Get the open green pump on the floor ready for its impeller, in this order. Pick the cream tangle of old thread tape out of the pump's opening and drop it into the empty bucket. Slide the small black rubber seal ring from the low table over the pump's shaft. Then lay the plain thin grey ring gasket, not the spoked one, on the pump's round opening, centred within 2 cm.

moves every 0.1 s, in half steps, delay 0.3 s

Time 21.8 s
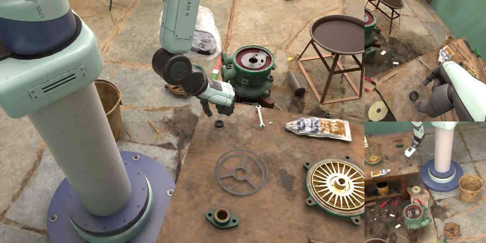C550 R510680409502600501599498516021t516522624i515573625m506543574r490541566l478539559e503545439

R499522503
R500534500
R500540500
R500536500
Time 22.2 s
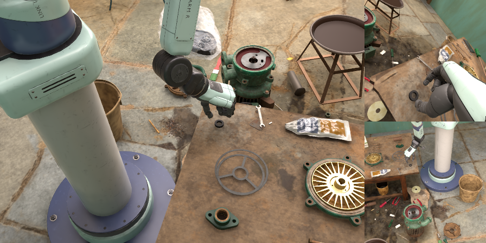C550 R511681409502600500599498516021t516522624i515573625m506543574r490541566l478539559e503545439

R501530502
R500522500
R500518500
R500512500
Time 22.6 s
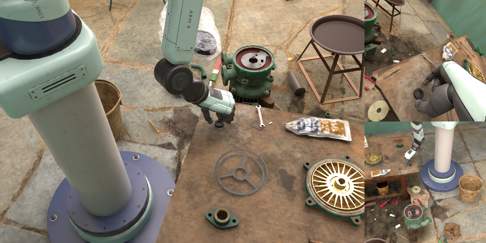C550 R511688409502600500599498516021t516522624i515573625m506543574r490541566l478539559e504552438

hold
Rt499499500
hold
hold
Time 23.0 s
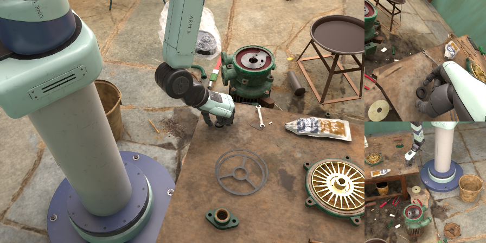C550 R511690409502600500599498516021t516522624i515573625m506543574r490541566l478539559e504555438

Rt500512500i500489500
R499504498
Rt500509500i500492500
Rt500506499i500497499m500500499r500500499
Rm500500497r500500497l501500498
Rt499508498i500496499
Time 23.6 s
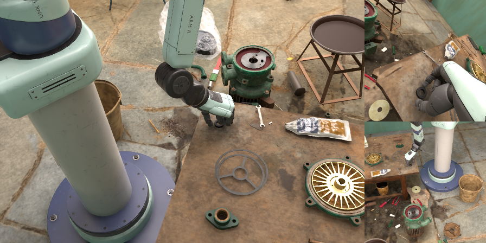C550 R510690409501600500599499516014t515525625i515565626m506543574r490541566l478539559e504554438

Rm500500497r500500497l501500497
Rm500500497l500501498
Rt500506499i501496499r500501498
hold
hold
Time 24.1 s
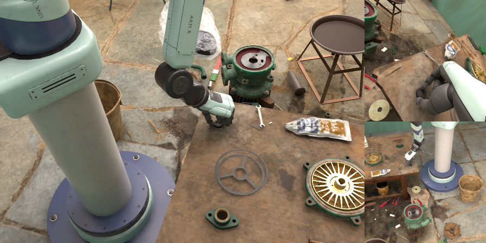C550 R510690409501600500599499516012t515527625i515564625m506544571r490540562l479539556e504554438

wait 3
R502500499
R502494499
R500486500
R500478500
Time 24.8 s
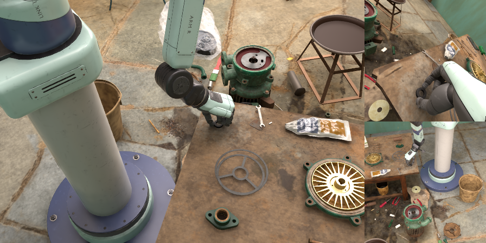C550 R511690409502600500599498516012t515527625i516564625m506544569r490541561l479540556e504554438

R500466500
R500458500
R500460500
R500470500
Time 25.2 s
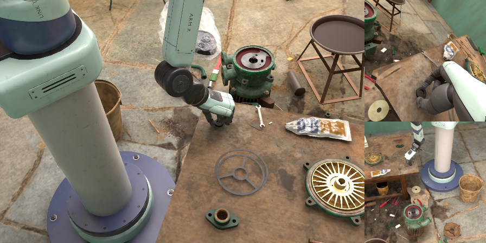C550 R511689409502600500599498516011t515528625i516564625m506544569r490541561l479540556e504553438

R500484500
hold
hold
hold
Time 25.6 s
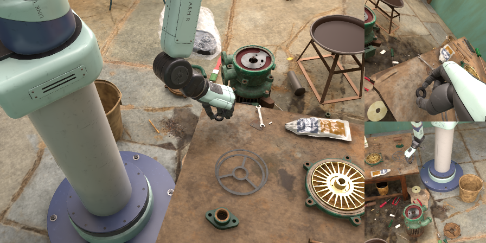C550 R511682409502600500599498516011t515528625i516564625m506544569r490541561l479540556e504546438

R504496509
R509492523
R519486548
R528482568
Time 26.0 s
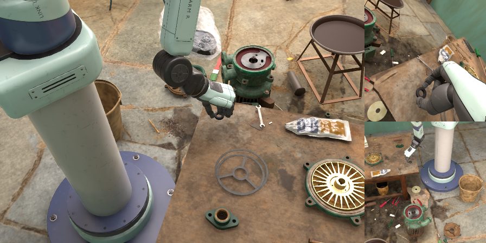C550 R511681409502600500599498516011t515528625i516564625m506544569r490541561l479540556e504545438

R539484592502490496500e466464550
R545490607503480493500e466476553
R546500619503470491500
R548506622504466488500
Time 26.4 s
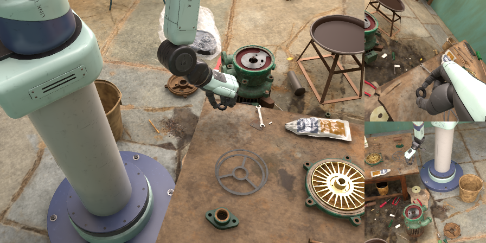C550 R514679418502600501599498516011t515528625i516564625m506544569r490541561l479540556e501541442

R548510622505462487500
R549514620506462488500
R549516620506462488500
R549518620508462487500
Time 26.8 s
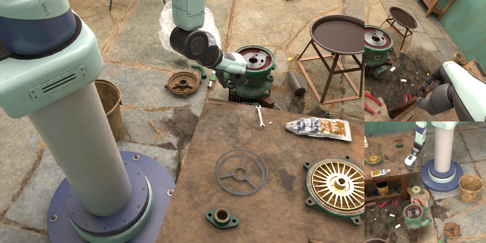C550 R523679439508600503594492533011t515528625i516564625m506544569r490541561l479540556e495538450

R548520618507462485500
R548522615505464487500e488542518
R546528616504476492500e484544523
R548532618502488496500
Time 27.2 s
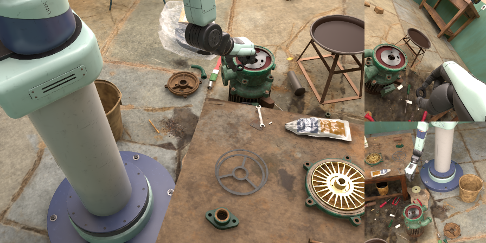C550 R531681461513599510583483554011t515528625i516564625m506544569r490541561l479540556e492542455

R549538617
R548544615
R546548612
R543550604
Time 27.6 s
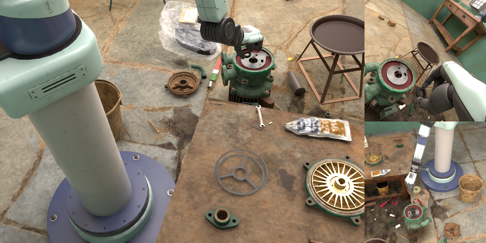C550 R540687482516598514574479564011t515528625i516564625m506544569r490541561l479540556e490549458

R534554588
R527554567
R517548542
R510536525
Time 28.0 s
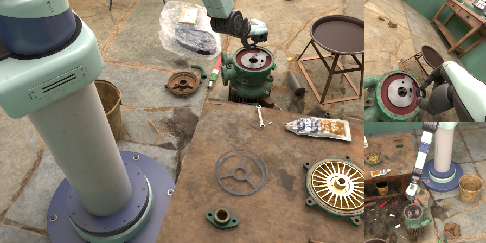C550 R548695502516598514574479564011t515528625i516564625m506544569r490541561l479540556e487561461

R505520511
hold
R500502500
hold
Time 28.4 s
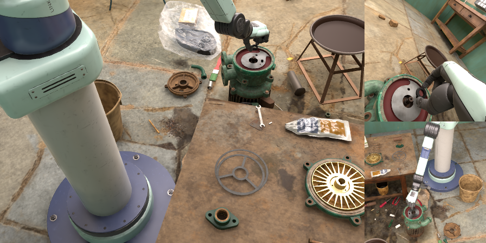C550 R550703509516598514574479564011t515528625i516564625m506544569r490541561l479540556e484574460

hold
R499508498
R501518497
R499534496
R499544496
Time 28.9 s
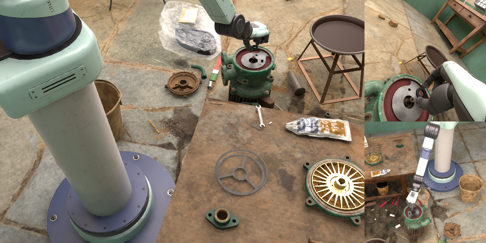C550 R550704509517598514574478564011t515528625i516564625m506544569r490541561l479540556e484576459

R497542495
R499532498
R500522500
R500518500
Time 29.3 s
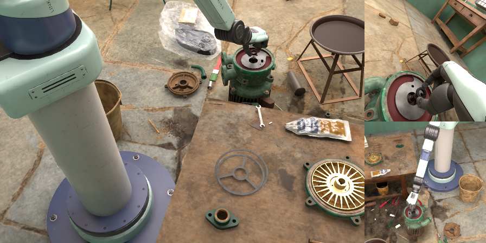C550 R550710509516598514574479564011t515528625i516564625m506544569r490541561l479540556e483581458

R502514499
R502512499
R502512499t501505499m500500499
R500514500
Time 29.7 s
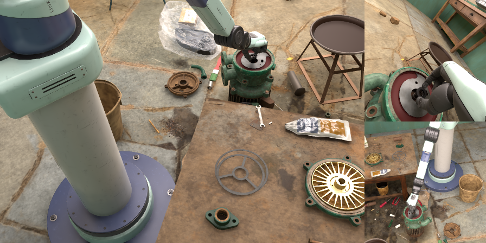C550 R550714509516598514574478564011t515528625i516565625m506544569r490541561l479540556e482588456

hold
hold
hold
R500510500
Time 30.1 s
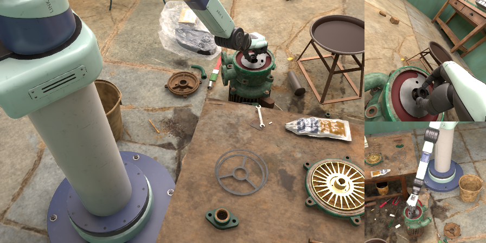C550 R551715509517598514574478564011t515527625i516564625m506544568r490541561l479540556e481590455

hold
hold
R499510498
hold
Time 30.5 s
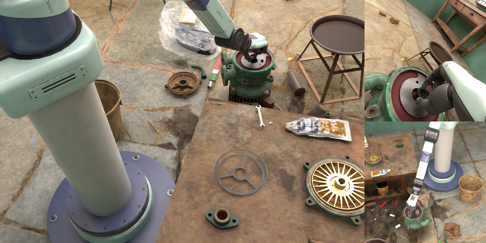C550 R551715509517598514574478564011t515527625i516564625m506544568r490541561l479540556e481590454

hold
Rt502512497i501492498
Rt502520494i502484495m500500499r500500499l500500499
R500506500t503525492i503479493m500501498r500500497l500500498
R501502502i503479492m500500497
R503500505m500500497r499501497l500501498
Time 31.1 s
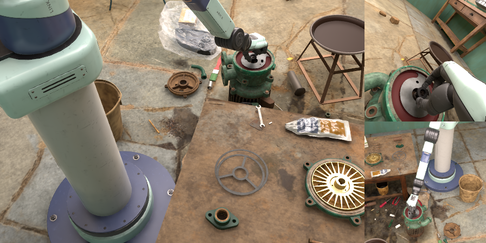C550 R551715509517598514574478564011t516527625i516563625m506544568r490541561l479540556e481590454

R506500505m500500497l500501498
R507500507i503481493r500501498
R508500509
R510500510
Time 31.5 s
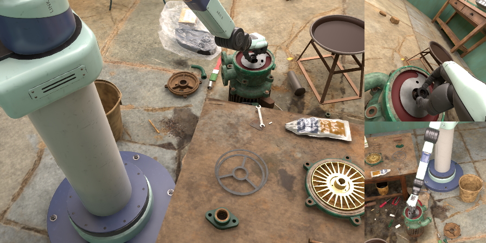C550 R551715509517598514574478564010t516528624i515562624m506544565r490542558l478540553e481590454

R510502510498500501500t503527491i503484494m500501499r500501499l500501499
R508502509498500504500
R508500509496500508500i502487495
R508500509494500509500
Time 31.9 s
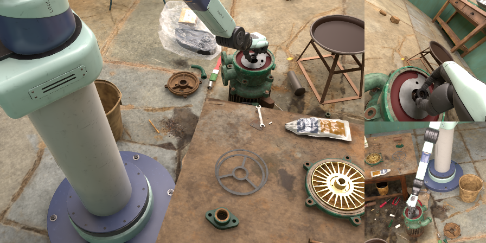C550 R551715510516598513574479564011t516525625i516559624m506544563r490542557l478541552e481591454

R508502509492500510500
R506502508492500510500
R506502508492500510500
R506502508491500508500
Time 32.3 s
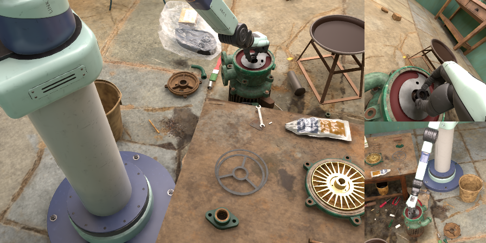C550 R552715510512599510574484565013t516523625i516558623m506545563r490543556l478542551e483591452

R505502507491500508500
R503502505495500506500i502488496
R501502502496500505500
R497502499
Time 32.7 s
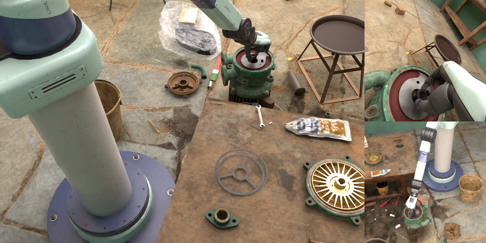C550 R552716510506600505575493565014t516523625i516558623m506545563r490543556l478542551e485591449

R493502497
hold
hold
Rt502528491i503483494
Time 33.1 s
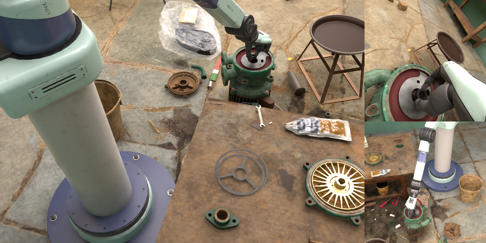C550 R552715510502600501575498566013t516523625i516559624m506545563r490543556l478542551e486592447

hold
hold
R501506502
R502506503
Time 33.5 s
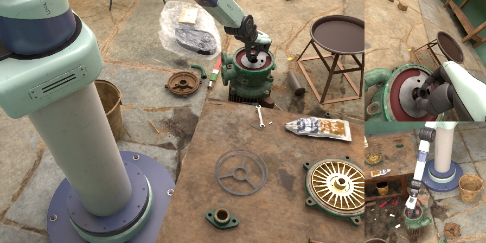C550 R552715510502600501575498566012t516526625i516561625m506545563r490543556l478542551e486590448

hold
hold
hold
R502504503
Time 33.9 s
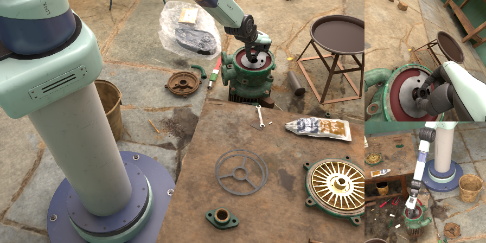C550 R552715510502600501575498566012t516526625i516561625m506545563r490543556l478542551e486591448

R503504505
R505504507
R505502507
hold
Ri502487495
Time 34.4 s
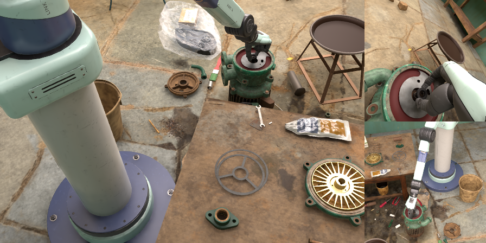C550 R552715510502600501575498566013t516525625i516560624m506545563r490543556l478542551e486592447

hold
hold
R502502503501500502500
R502502503499500503500
R501504502498500504500
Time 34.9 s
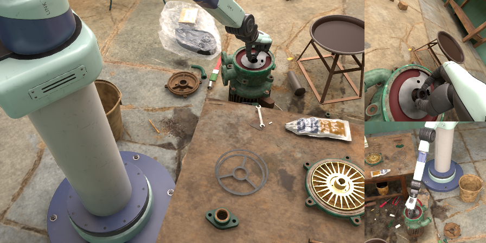C550 R552715510502600501575498566013t516523625i516559624m506545563r490543556l478542551e486592447

R501504502498500504500
R498504501496500505500
hold
R497504499495500503500
